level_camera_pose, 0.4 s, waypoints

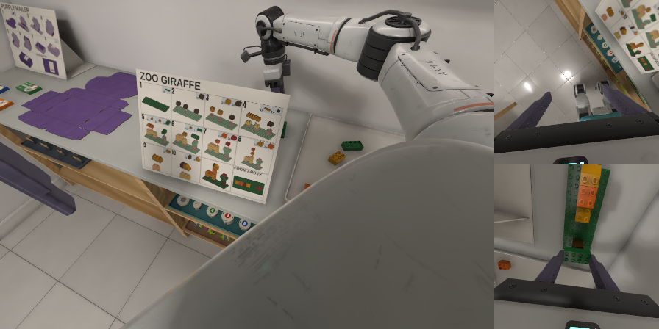R 121 404 577, 23 97 -6, 25 0 97, 62. L -277 204 61, 0 100 0, 80 0 60, 128. Base. Head -37 52. Camera 499, 0 78 62, 100 0 0
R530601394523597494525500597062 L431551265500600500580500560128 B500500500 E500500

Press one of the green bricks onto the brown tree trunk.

R530601394523597493526500596052
